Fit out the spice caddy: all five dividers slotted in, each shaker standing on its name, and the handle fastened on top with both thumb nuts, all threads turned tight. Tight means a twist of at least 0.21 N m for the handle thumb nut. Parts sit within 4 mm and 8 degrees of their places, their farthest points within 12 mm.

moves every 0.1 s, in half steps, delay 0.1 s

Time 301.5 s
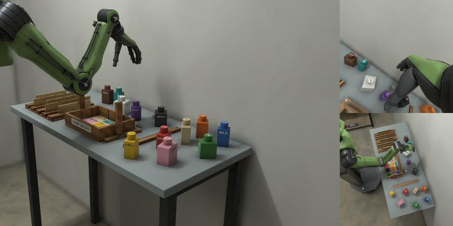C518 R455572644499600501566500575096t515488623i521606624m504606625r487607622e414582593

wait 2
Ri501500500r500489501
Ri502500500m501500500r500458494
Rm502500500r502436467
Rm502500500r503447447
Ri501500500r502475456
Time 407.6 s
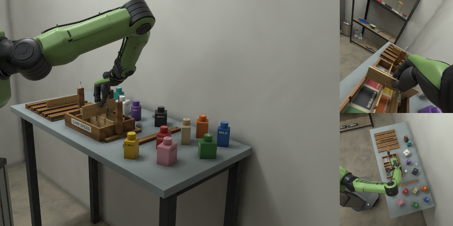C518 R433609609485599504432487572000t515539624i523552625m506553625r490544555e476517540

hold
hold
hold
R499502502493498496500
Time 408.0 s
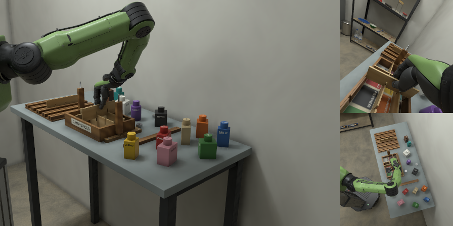C518 R433611609485599504432487572000t515539624i523552625m506553625r490544555e476519540

R498504503485498489500
hold
R498502503495500497500t503515495
hold
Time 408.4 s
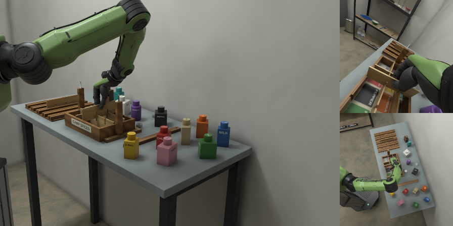C518 R433611609490599497431495572000t515539624i523552625m506553625r490544555e472514545

hold
hold
R500502500
hold
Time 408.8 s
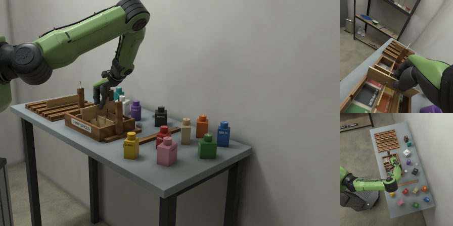C518 R433611609489599497431495572000t515539624i523552625m506553625r490544555e471514545

hold
R503502499494500499500t505525489i497485493m499488494r500499501
R503502499491500499500t506536480i495479489m499483490
R502502501492500498500t506537479
Ri494479489
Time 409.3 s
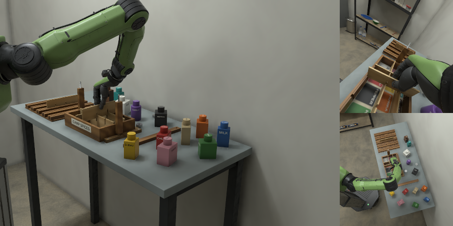C518 R433611609489599494431497572000t515539624i524552625m504553625r490543556e470514547

Rt506537479m499482490r500501500
hold
hold
R501512498e503510499
R501528498e503528499
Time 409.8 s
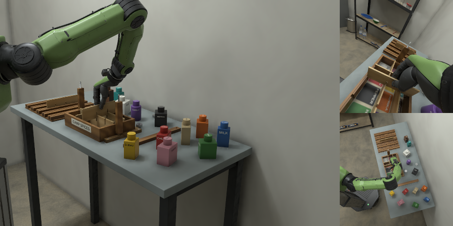C518 R433611609490599492431499573000t515540624i524552625m506553625r490543556e469513548

R501544498e503542499
R500552500e502548501
R500548500e500548500
R498536499e500536500
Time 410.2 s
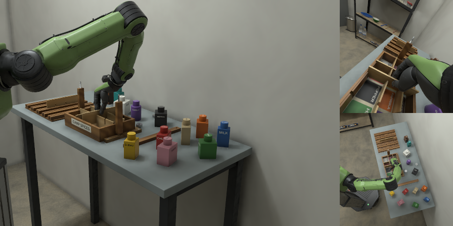C518 R434618609490599492431499573000t515540624i524552625m506553625r490543556e470520548

hold
R501508498500500500500
hold
hold
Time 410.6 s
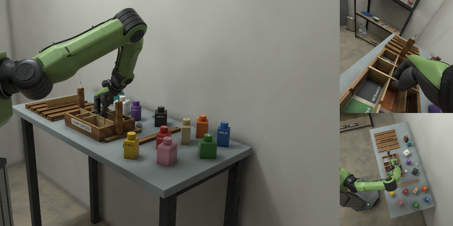C518 R433621609490599493431498573000t516539624i524551625m506552625r490543556e469524547

R501508498t505534482i494481490m498484490
R501506498t502516494i497491496m499492496
Rt500499500i500501500m499500500
R501502498499498502500t500498500i500502500m500502500
R501498498t500498500i500503500m500503500
R501488498498498503500t500497500i500504500m500504500
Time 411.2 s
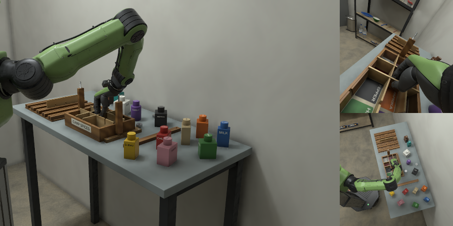C518 R433622609489599492431498572002t515537624i524553625m506554625r490543556e470524547

R500476500497496505500t500492500i500510500m500509500r500499503
R500466500496494507500t500494500i500508500r500498506
R499464502495494509500m500505500r500497507
R501464503495496509500r500498506
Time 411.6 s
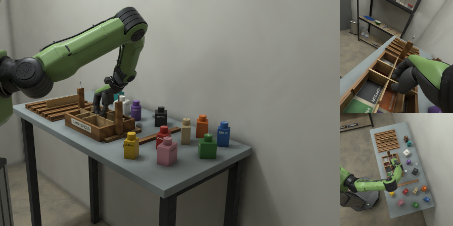C518 R433617609486599490429497570016t515531624i524561625m506562625r490542559e470523546

R502472501497496505500r500499504
R500480500
hold
Rr500500501
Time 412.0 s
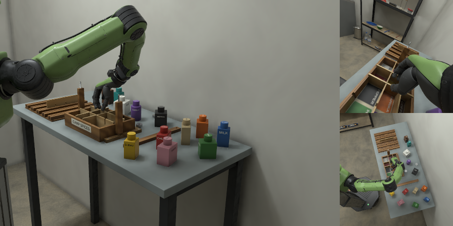C518 R433612609483598487427496568018t515530624i524563625m506563625r490540565e469521545

R501500498
hold
hold
hold
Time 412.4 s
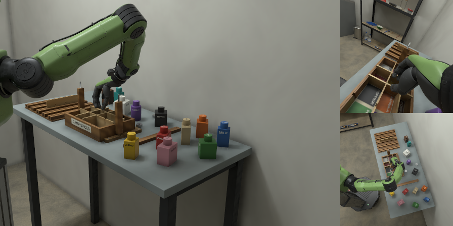C518 R434611609483598488427496569018t515530624i524563625m506563625r490540566e469520545

hold
R501488503499498502500
R502474504498498503500i500501500m500501500
R511462513498504503500
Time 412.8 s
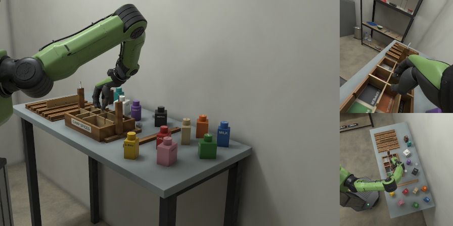C518 R434611609482598487427496568018t515530624i524563625m506563625r490540566e469521545

R524456523499508502500t500499500
R536458537501516498500
R546464548503522495500i500501500m500501500
R546474548501524494500
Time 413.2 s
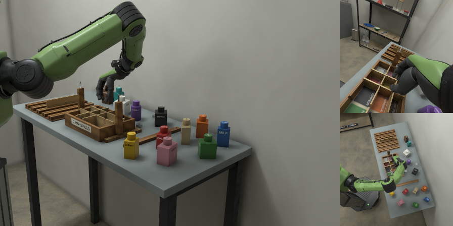C518 R438602614481597488431496572020t515529624i524564625m506564625r490540566e468518544

R540482542501522494500
R530490532503518495500
R522494522504512498500
R512496512501506498500
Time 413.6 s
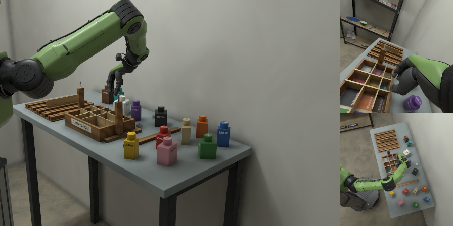C518 R446598622483598492443497582021t515529624i524565625m506565625r490540566e467517545

R504498505501502498500
hold
hold
hold
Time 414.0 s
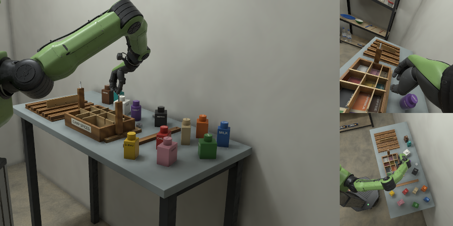C518 R448598624484598493445497583021t515529624i524565625m506565625r490540566e466517545

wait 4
B500500503
B500500512
B500500527
B500500542
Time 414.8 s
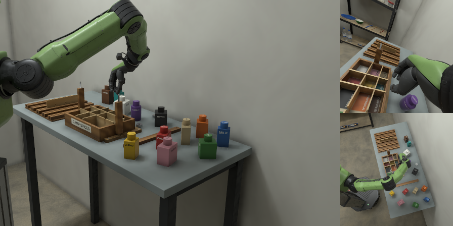C518 R447598625484598493444496583021t515529624i524565625m506565625r490540566e466517547

R496500502 B500500555
B500500565
B500500572
R498500499 B500500577
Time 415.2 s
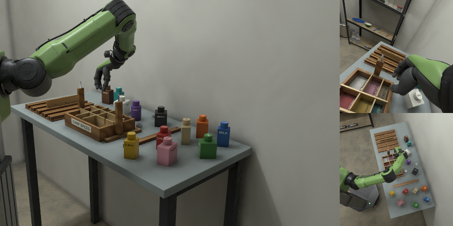C518 R427598636485598491433497574021t515529624i524565625m506565625r490540566e458517562

B500500579
R498500499 B500500578
B500500573
B500500567
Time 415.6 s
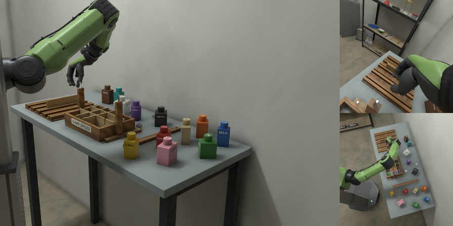C518 R395598648487598488418497557021t515529624i524565625m506565625r490540566e441517582

B500500557
B500500546
B500500532
B500500518
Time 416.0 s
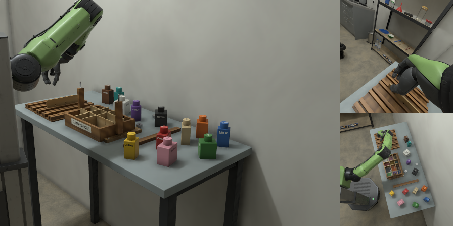C518 R368598652490598486410497542021t515529624i524565625m506565625r490540566e425517595

R503500499
R504500500
hold
hold
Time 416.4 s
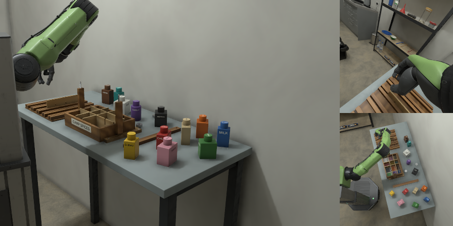C518 R364598652490598485408497539021t515529624i524565625m506565625r490540566e422517597

hold
hold
R500492500e500492500
R500484500e500484500
R500482500e500482500
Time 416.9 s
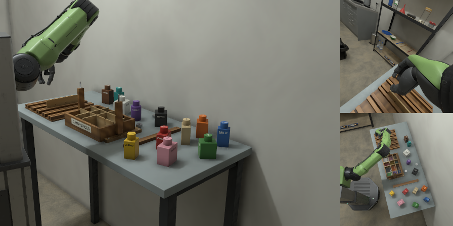C518 R364597653490598485408497540021t515529624i524565625m506565625r490540566e422517597

hold
hold
R500500500
hold
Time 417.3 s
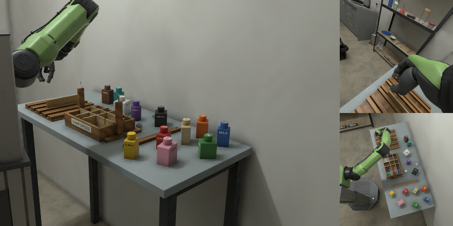C518 R364595653490598485408497540021t515529624i524565625m506565625r490540566e422514597

hold
R504502509500504500500
R511508520502510501500
R521516535502516501500
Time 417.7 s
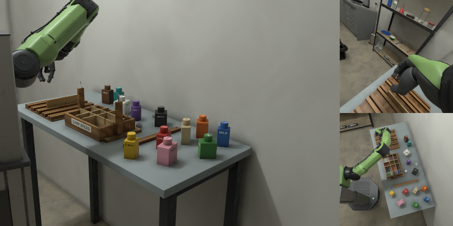C518 R365595654490598486409497541021t515529624i524565625m506565625r490540566e422515597

R529524545503522499500
R535534551505526499500
R537544552505528499500
R533552542506526497500
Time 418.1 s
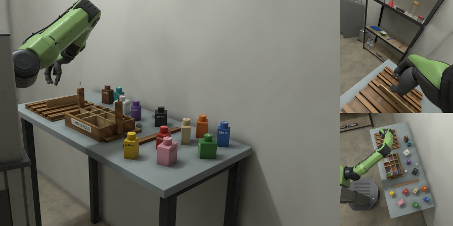C518 R371601663488599490417495555021t515529624i524565625m506565625r490540566e424519599

R523556527508522493500
R511548513507514492500
R501536503506508494500
R498518499
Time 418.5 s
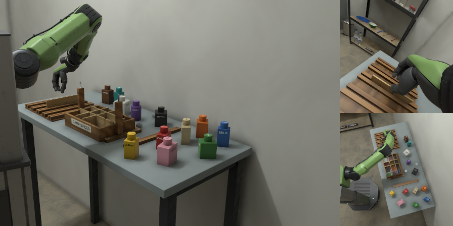C518 R375611668491599496425496566021t515529624i524565625m506565625r490540566e424524601

R498506499
hold
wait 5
R497498501
hold
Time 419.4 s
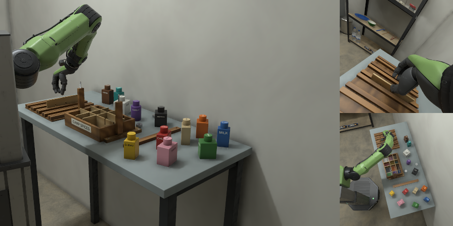C518 R375613668491600497425495566021t515529624i524565625m506565625r490540566e424524602

hold
R500500500500500500500
R500502500
R498514499502502497500
R498528499503504495500
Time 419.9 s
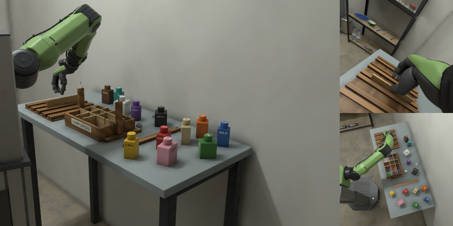C518 R375613668492600497425496566021t515529624i524565625m506565625r490540566e423524602

R497536501503506490500
R497536501503506490500
R496532500502506492500
R498526499501504494500
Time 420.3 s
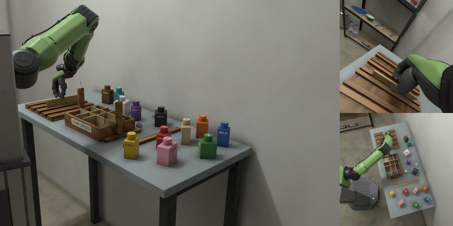C518 R375619668497600499427498569021t515529624i524565625m506565625r490540566e420525604

R500514500500502496500
hold
hold
Rt500504500i500496500m500496500
